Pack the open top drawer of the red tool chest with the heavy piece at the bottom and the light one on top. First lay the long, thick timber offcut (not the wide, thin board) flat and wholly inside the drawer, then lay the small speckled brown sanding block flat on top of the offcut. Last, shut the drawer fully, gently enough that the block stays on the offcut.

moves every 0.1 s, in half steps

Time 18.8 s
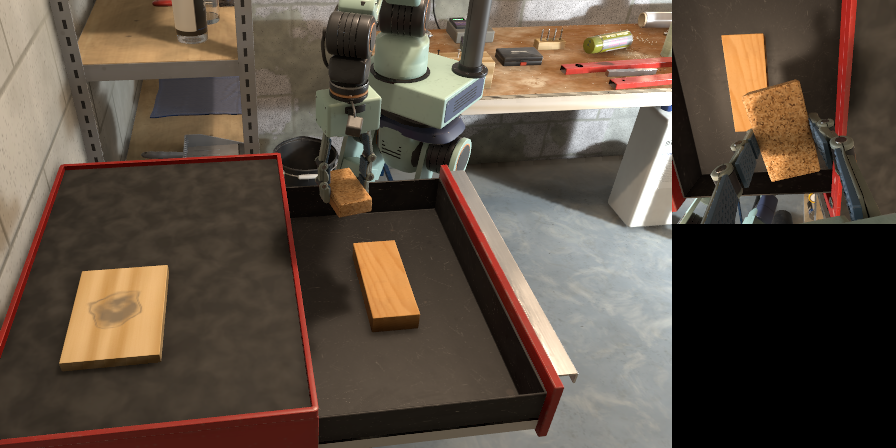C537 R514665490500600500405500468061e534561568

R583548474500534500500
R573570476498524501500
R558588483
R540598488499502498500e519538459
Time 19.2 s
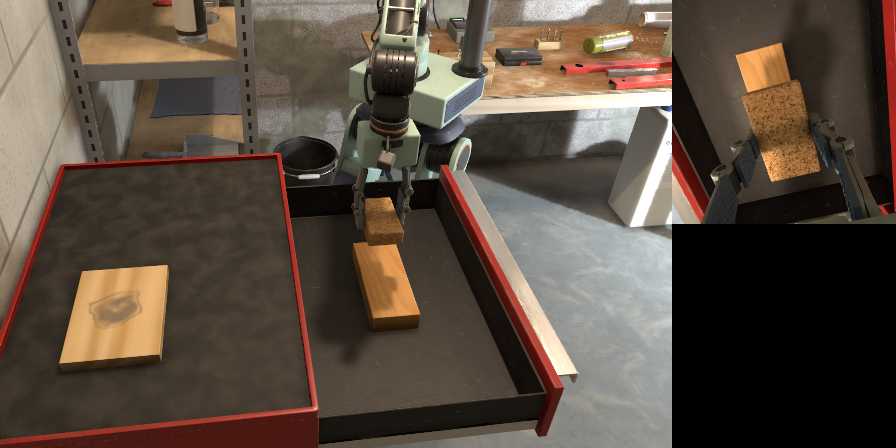C537 R530680485499600500401499485061e540566560

R524598493
R511592498
R504576499
R500552500
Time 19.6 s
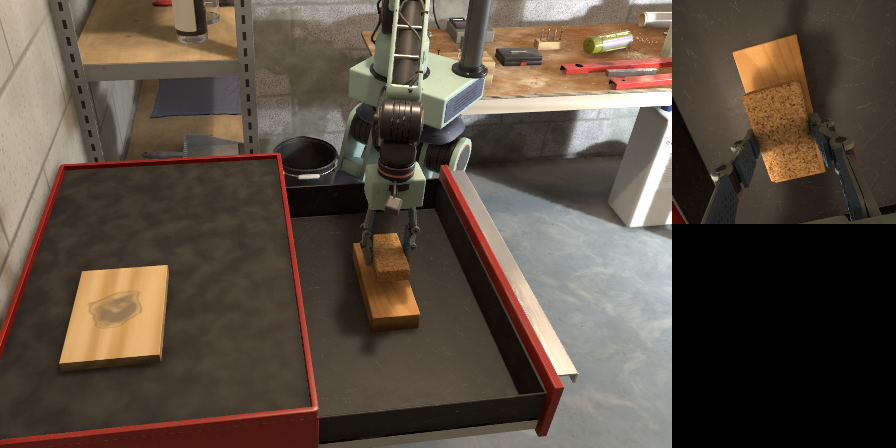C537 R533699484500600500401500485061e542575552

R498534501
R498518501
hold
hold
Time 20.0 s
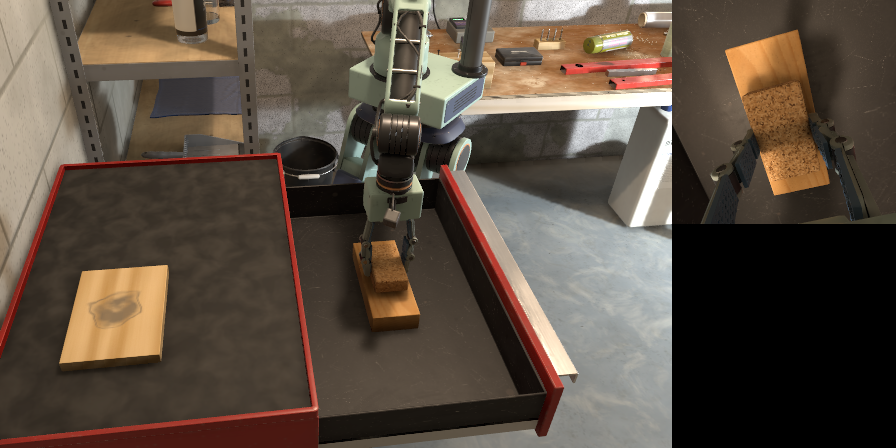C537 R533704484500600500401500485061e541578550

hold
R500502500
R500506500
R502508499
R502510499
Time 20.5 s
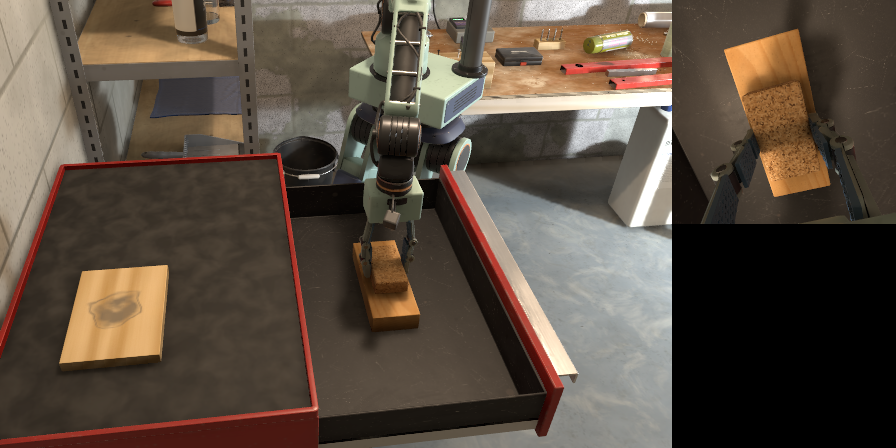C537 R533705484500600500401500485061e541578550

R500510500
R500510500
R500510500
R500500500
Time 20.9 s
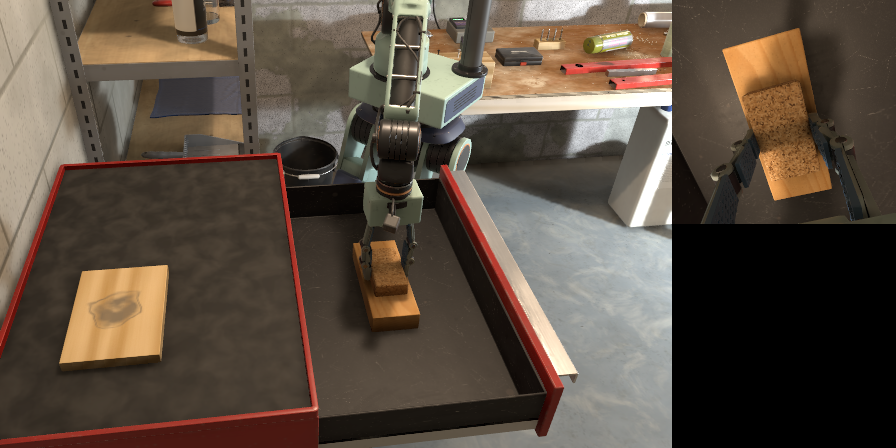C537 R533707484500600500401500485061e541579549

hold
hold
hold
hold
hold
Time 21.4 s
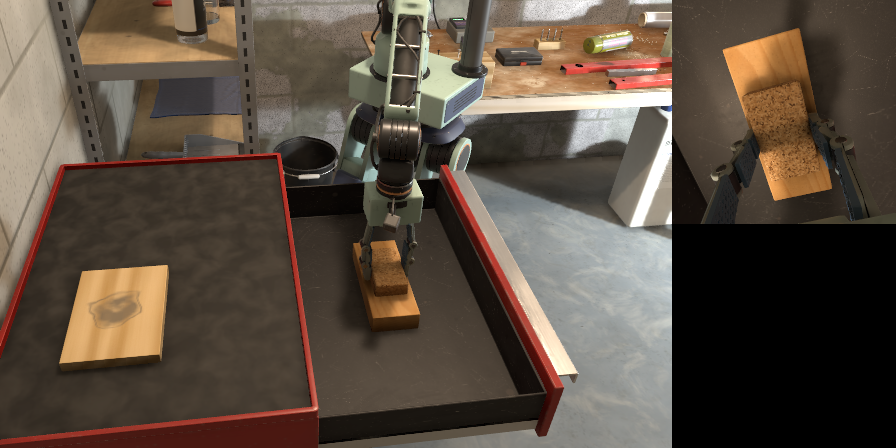C537 R533707484500600500401500485061e541579549

R500500500500500500527
hold
hold
hold
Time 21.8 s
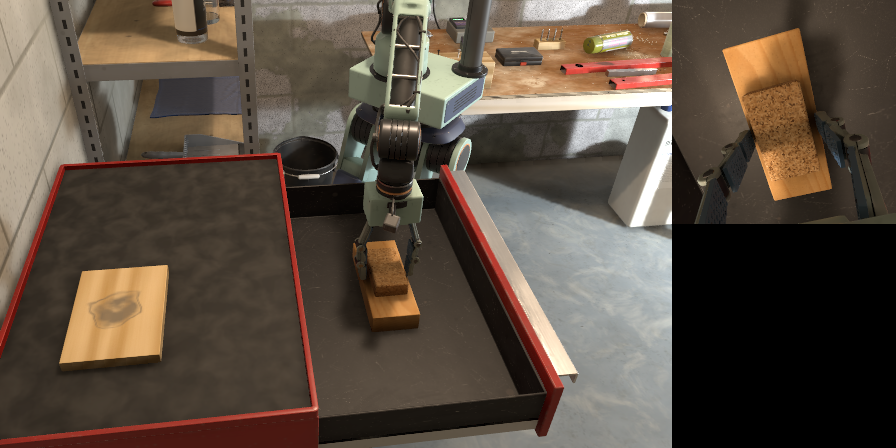C537 R533707484500600500401500485086e541579549

hold
hold
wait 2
R500480500
R500458500
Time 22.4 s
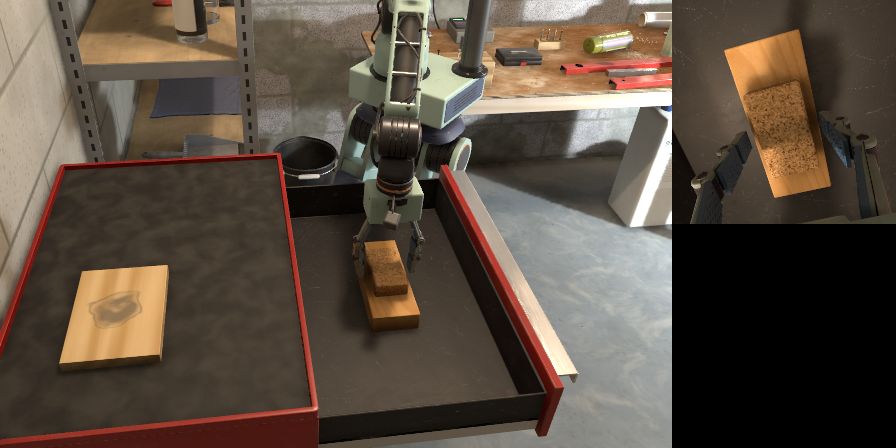C537 R533704484500600500401500485088e541578550

R503432501
R513418501500500500460
R539414501500500500460
R566424502500500500460
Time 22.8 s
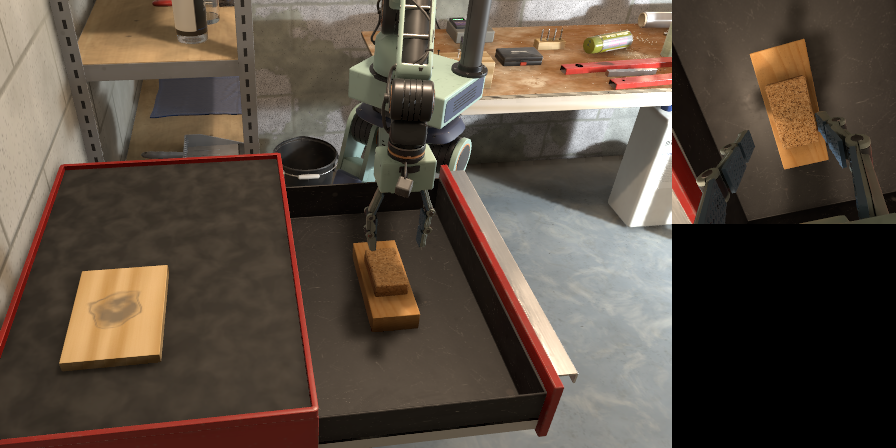C537 R539687484500600499401500485076e544570557

R588454502501500502460
R602480502501500502460
R612496503500500500460
R613500505500502500460
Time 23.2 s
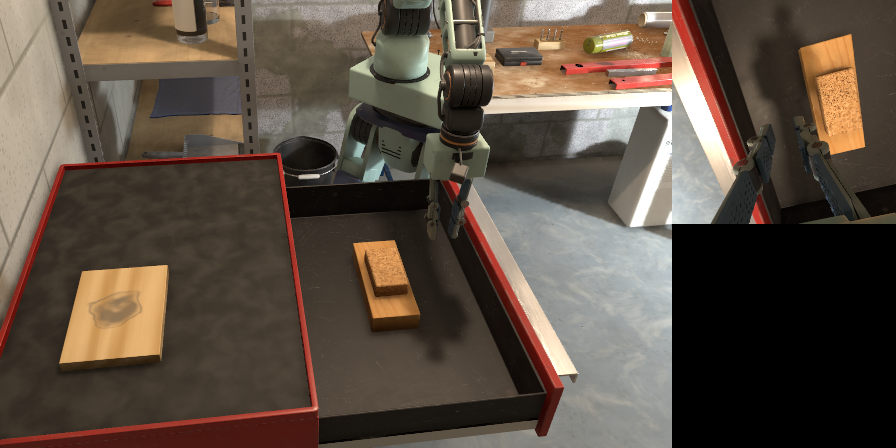C537 R561682485499600499401499486020e553567560

R610500504
R612500503
R609500502
R610504504
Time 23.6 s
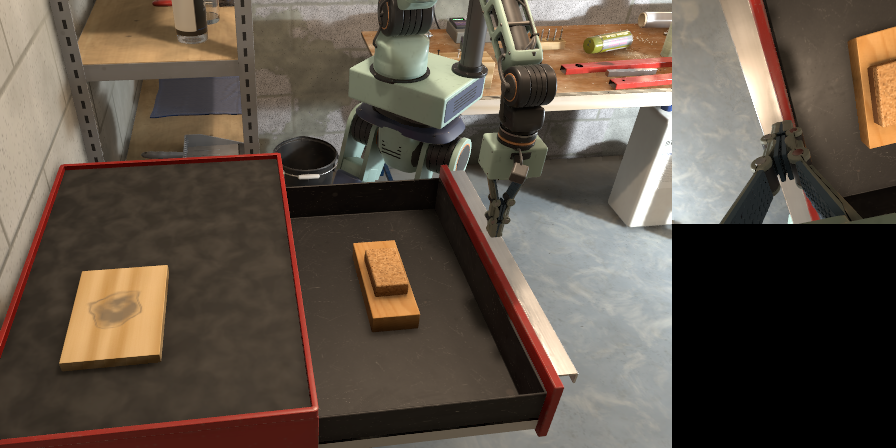C537 R585682486499600500401499486000e564569560

R600520503
R588540502
R553560501
R519568500
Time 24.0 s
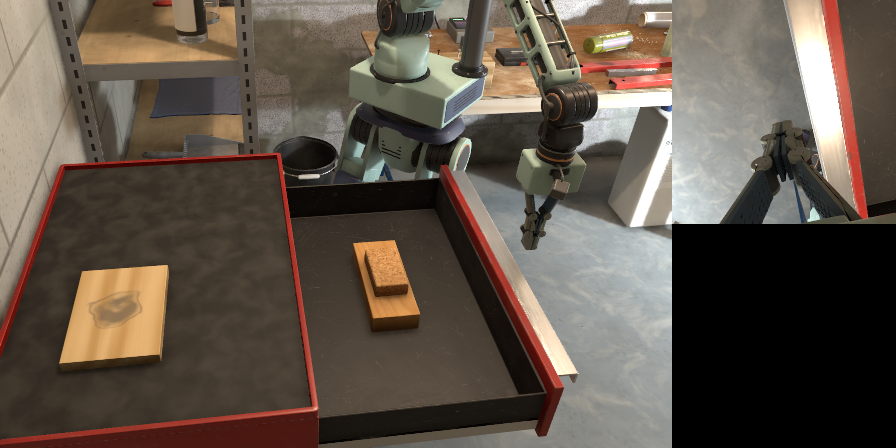C537 R601692487499600500401499486000e574575557

R499560498
R494544499
R497522499
hold
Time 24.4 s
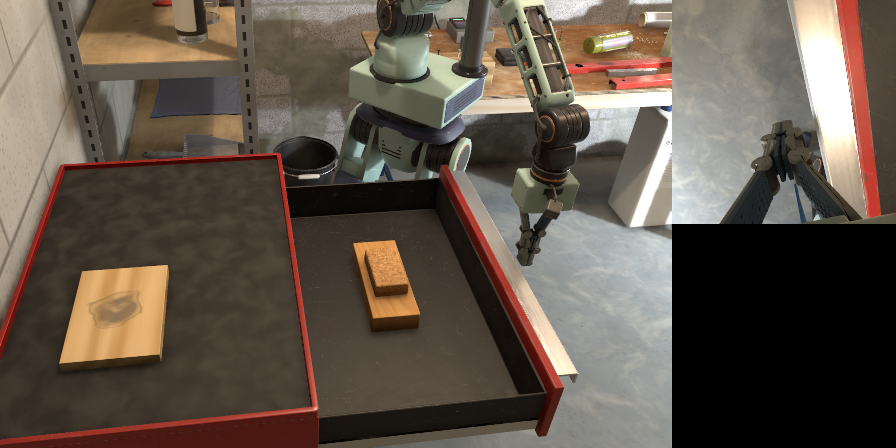C537 R601700487499600500401499486000e575580554

hold
hold
hold
R487500499
R473500496
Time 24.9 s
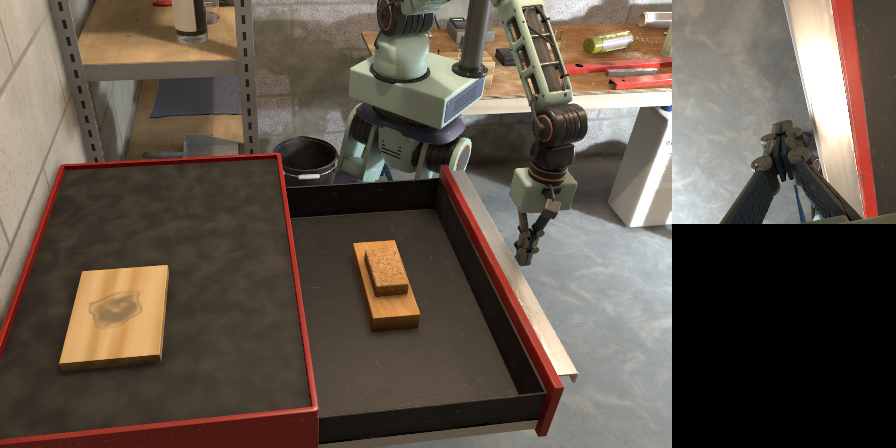C537 R599700486499600500401499486000e574579554

R461500495
R452500493
R437500491
R417500490
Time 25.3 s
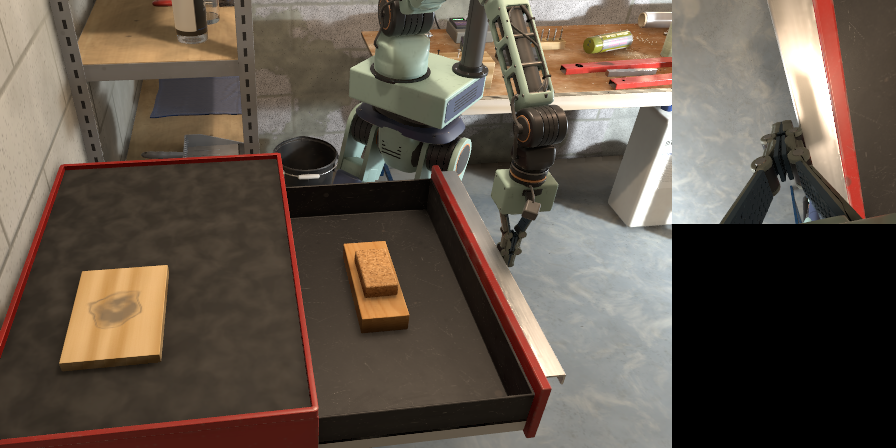C537 R589700485500600500401500486000e569578553

R409500488
R406500488
R407500487
R406500488500500500500
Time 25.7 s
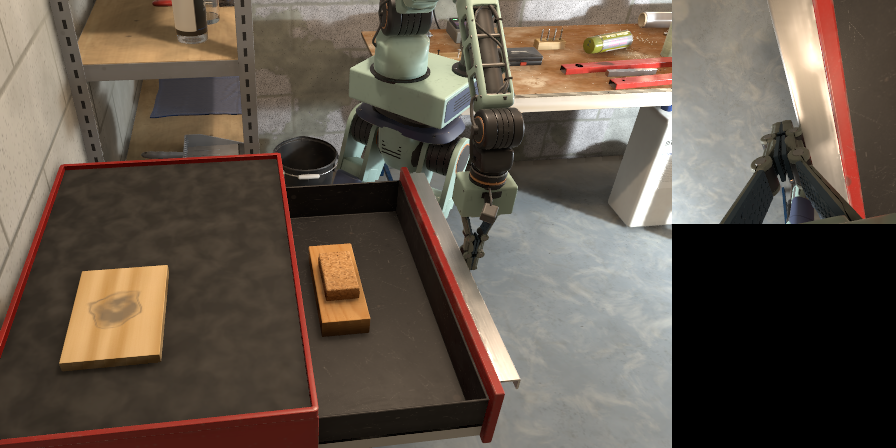C537 R571700482500600500401500486000e560577552

R406500488e460502493
R406500488
R406500488
R403500487
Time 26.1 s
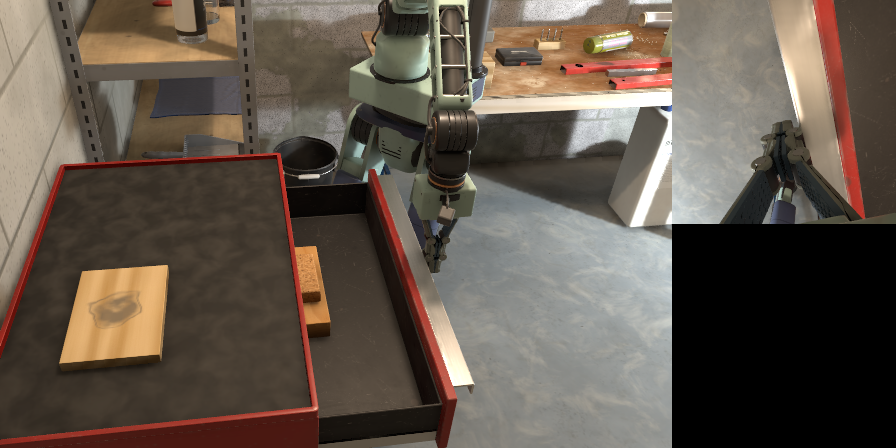C537 R553700480500600499401500486000e551577551

R403500487
R406500488
R406500488500500500500
R405500486
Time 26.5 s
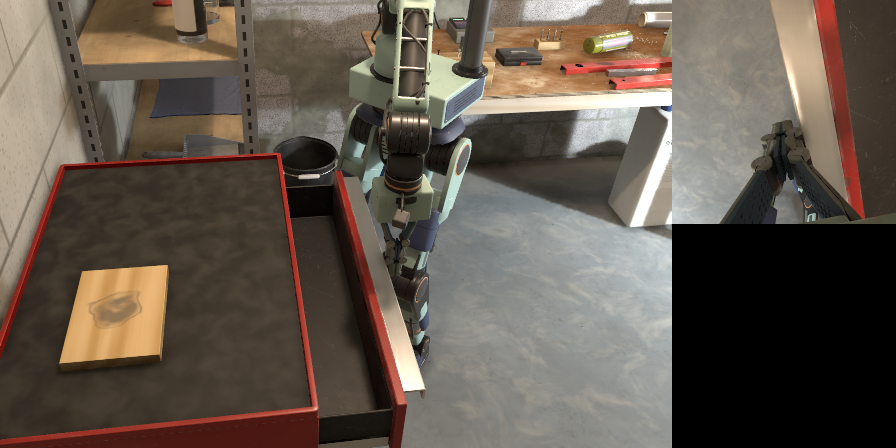C537 R534700477500600500401500485000e542580549

R407500487
R410500487
R419502489
R426502489
